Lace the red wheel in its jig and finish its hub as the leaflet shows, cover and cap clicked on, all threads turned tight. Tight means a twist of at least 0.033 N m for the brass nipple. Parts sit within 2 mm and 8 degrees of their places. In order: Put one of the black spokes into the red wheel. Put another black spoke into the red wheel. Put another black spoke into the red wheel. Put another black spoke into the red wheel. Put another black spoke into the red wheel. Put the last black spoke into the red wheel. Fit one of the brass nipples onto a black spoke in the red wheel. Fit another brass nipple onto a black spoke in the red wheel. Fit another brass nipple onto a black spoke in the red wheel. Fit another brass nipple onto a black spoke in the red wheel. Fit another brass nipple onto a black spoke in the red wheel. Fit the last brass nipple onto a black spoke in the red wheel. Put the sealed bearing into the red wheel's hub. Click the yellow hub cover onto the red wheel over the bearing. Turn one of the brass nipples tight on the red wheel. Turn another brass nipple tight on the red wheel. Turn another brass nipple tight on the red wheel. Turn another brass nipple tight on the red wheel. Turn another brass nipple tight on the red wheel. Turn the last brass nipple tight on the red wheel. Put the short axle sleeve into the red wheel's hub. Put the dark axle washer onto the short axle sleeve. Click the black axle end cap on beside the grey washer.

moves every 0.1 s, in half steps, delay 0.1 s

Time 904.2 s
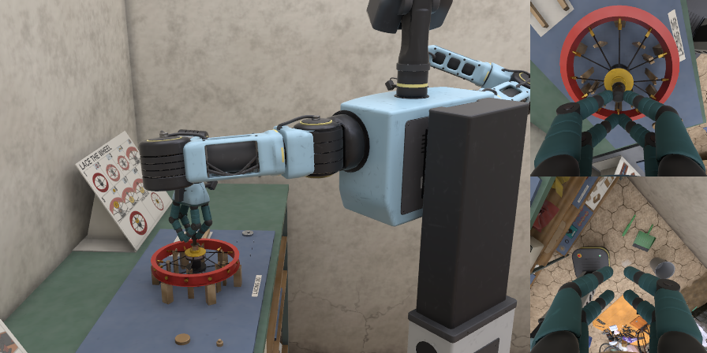C517 R599586640500600500580500561013t519486631i519515631m481515631r481486631e667560619 L452632558492599492583502444010t519513630i519486630m481495630r481505630e457566487

L501508498
L501506498
L501504498
L501504498
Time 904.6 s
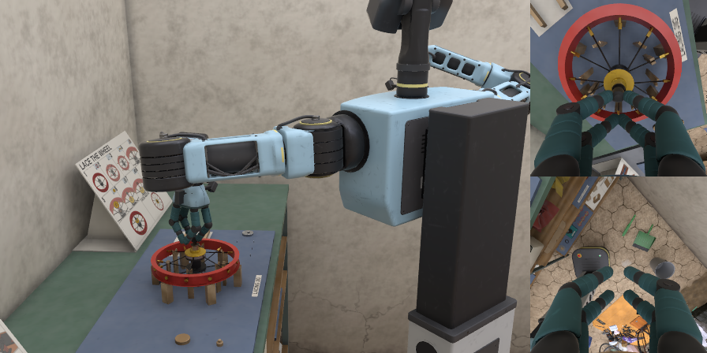C517 R599586639500600500580500561013t519486631i519515631m481515631r481486631e667560619 L452633558492599493583502444010t519513630i519486630m481495630r481505630e457567487

hold
hold
hold
hold
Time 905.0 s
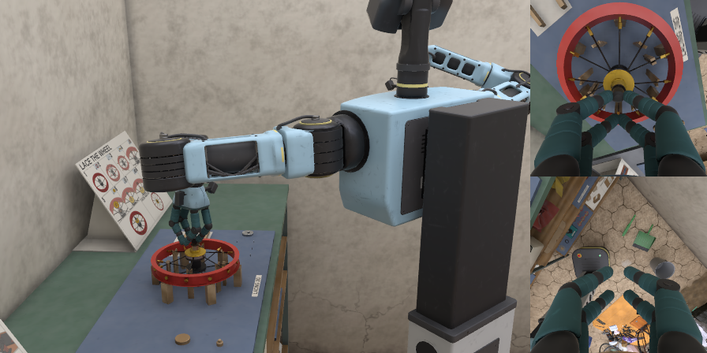C517 R599586639500600500580500561013t519486631i519515631m481515631r481486631e667560619 L452634558492599493583502444010t519513630i519486630m481495630r481505630e457567487

L501502498
L501504498
L501506498
L501508498
L501510498
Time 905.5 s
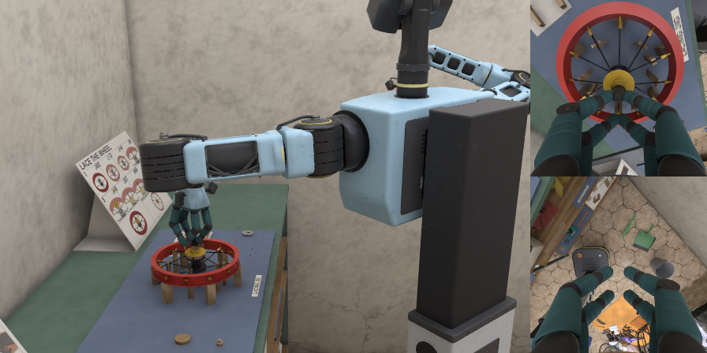C517 R599586639500600500580500561013t519486631i519515631m481515631r481486631e667560619 L452634558492599493583502444010t519513630i519486630m481495630r481505630e457567487

L501510498
hold
hold
hold
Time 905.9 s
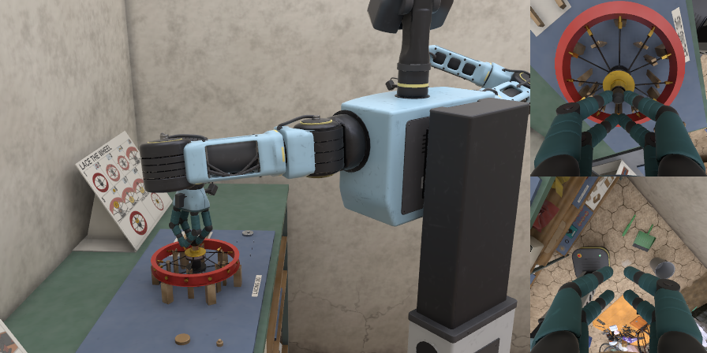C517 R600586639500600500580500561013t519486631i519515631m481515631r481486631e667560619 L452635558492599493583503444009t519512630i519487630m481495630r481505630e457567487

L501508498
L501510498
L501512498
L503514499
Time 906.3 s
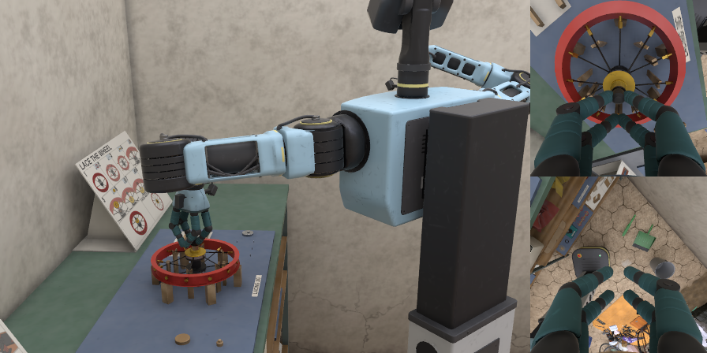C517 R600586639500600500580500561013t519486631i519515631m481515631r481486631e667560619 L452635558492599493583503444009t519512630i519487629m481495630r481505630e457568487

L504516498
L502514497
hold
hold
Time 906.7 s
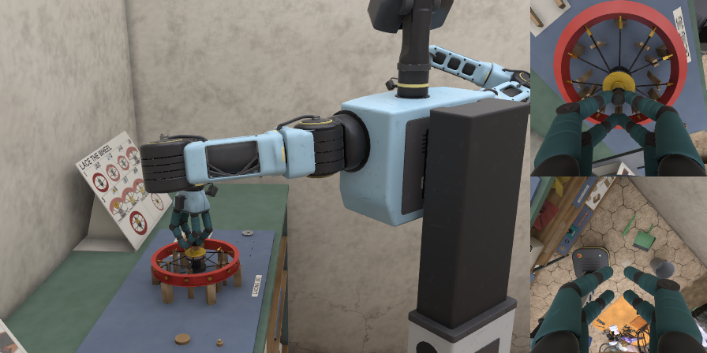C517 R600586639500600500580500561013t519486631i519515631m481515631r481486631e667560619 L452636558492599494583503444009t518512629i519487629m481495630r481505630e457568487

L502498497
L502486497t500489496i500521490m500519489r500481489
L502486497t500496499i500507497m500507497r500493497
Lt500501500i500499500m500499500r500501500
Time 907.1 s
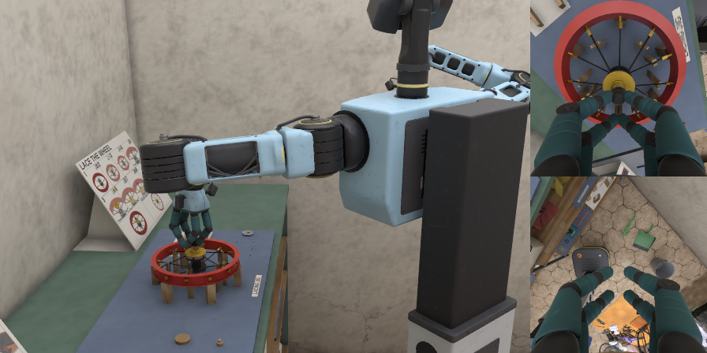C517 R599587640500600500580500561013t519486631i519515631m481515631r481486631e667560619 L452635558492599493583502444010t518513630i519486630m481494630r481505630e457568487

Lt500503500i500497500m500497500r500503500
Lt500505500i500496500m500495500r500505500
L501496498t500507500i500494500m500489500r500512500
Lt500504500i500493500m500489500
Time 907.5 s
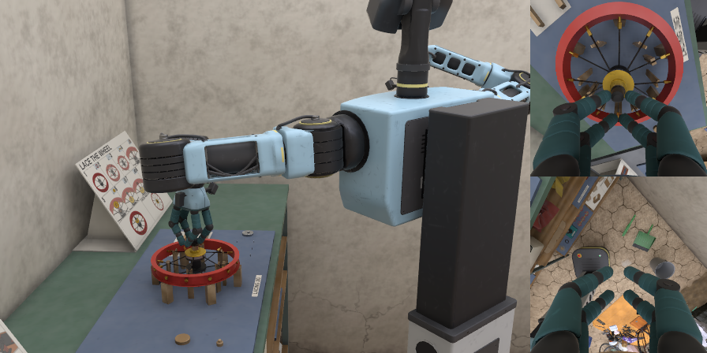C517 R600586639500600500580500561013t519486631i519515631m481515631r481486631e668560619 L452634558492599493583503444019t518517630i519482630m481491630r481509630e457567487

Lt500502501i500496501m500491501r500509501
L501498498i500501501
L501494498
L501488498m500499500
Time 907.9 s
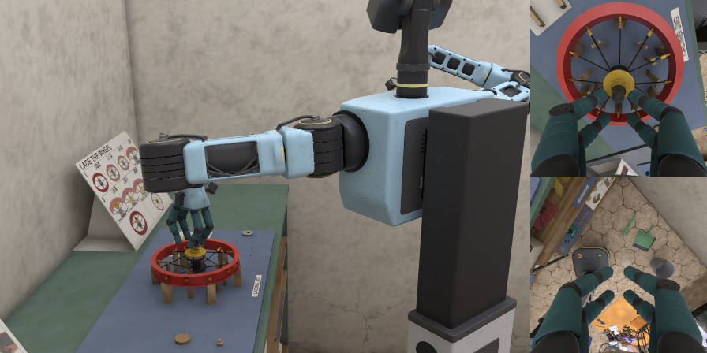C517 R599586640500600500580500561013t519486631i519515631m481515631r481486631e667560619 L452634558492599493583502444026t518520631i519478631m481481631r481519631e457567487

L501482498r500501500
L501480498
hold
L501492498
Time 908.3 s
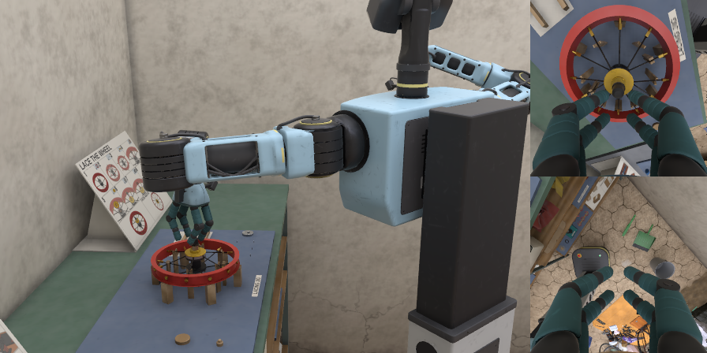C517 R599586639500600500580500561013t519486631i519515631m481515631r481486631e667560619 L452631558492599493583503444024t518520631i519480631m481480631r481520631e457567486

L501496498
hold
hold
hold
L501474498
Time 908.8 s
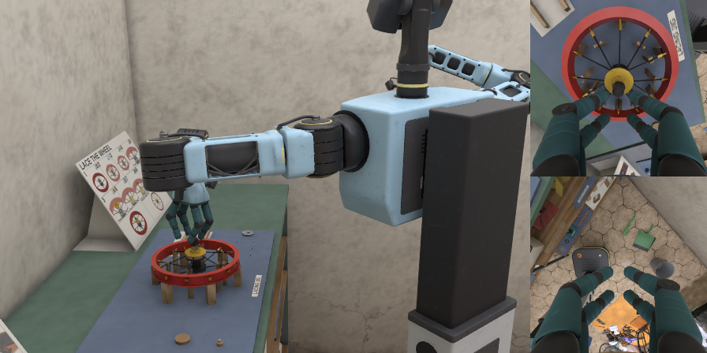C517 R599586640500600500580500561013t519486631i519515631m481515631r481486631e667560619 L452631558492599493583502444024t518520631i519480631m481480631r481520631e457566486

L503446495500496500500t500506500i500494500m500494500r500506500
L509418482503474499500t500510500i500489500m500489500r500511500
L517404468507448497500i500490500
L525400452509424496500t500506500
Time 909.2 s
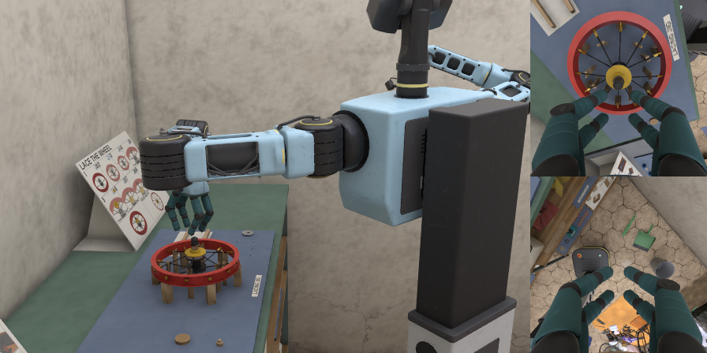C517 R599586640500600500580500561013t519486631i519515631m481515631r481486631e667560619 L453623558492599493585503448033t518525631i519476631m481476631r481524631e457565485

L530398444510408495500
L534400438509400496500
L535400437508396495500
L535402437505400496500
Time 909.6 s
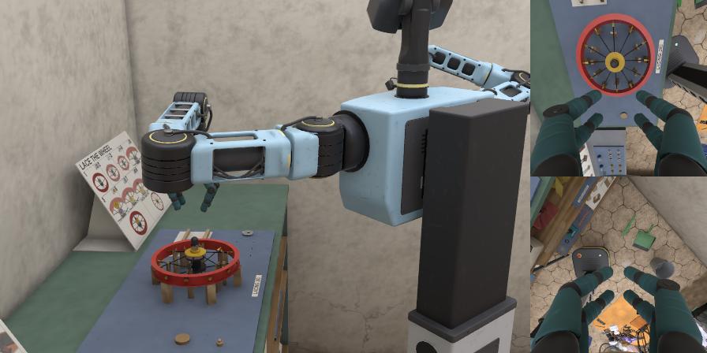C517 R599586639500600500580500561013t519486631i519515631m481515631r481486631e667560619 L457606549497600497600503495045t518531631i519470631m481469631r481531631e460562475

L531408442505406496500
L525426452502424497500
L520446463501444498500
L512468477499468497500
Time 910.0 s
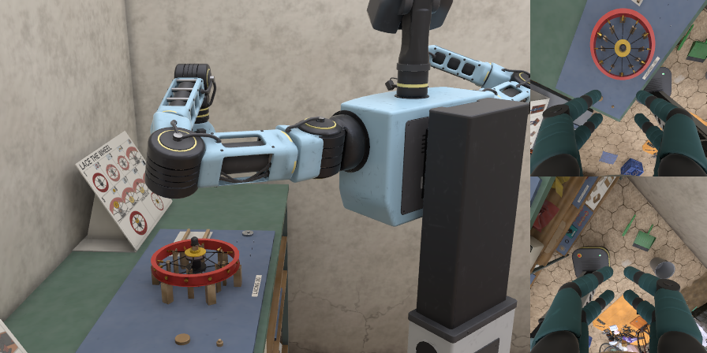C517 R599586639500600500580500561013t519486631i519515631m481515631r481486631e667560619 L463589539499600501586500552045t518531631i519469631m481469631r481531631e464561466

hold
hold
hold
hold
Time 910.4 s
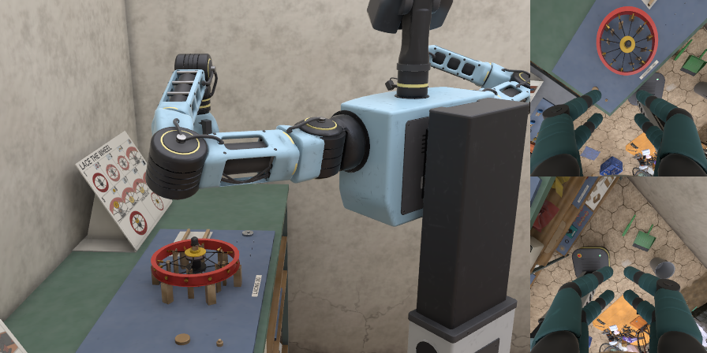C517 R599586639500600500580500561013t519486631i519515631m481515631r481486631e667560619 L464586537500600500580500560045t518531631i519469631m481469631r481531631e465561466

hold
hold
hold
hold
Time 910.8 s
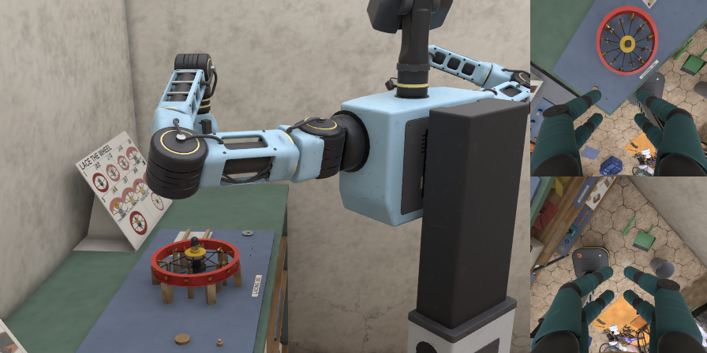C517 R599586639500600500580500561013t519486631i519515631m481515631r481486631e667560619 L464586537500600500580500560045t518531631i519469631m481469631r481531631e465560466

hold
hold
hold
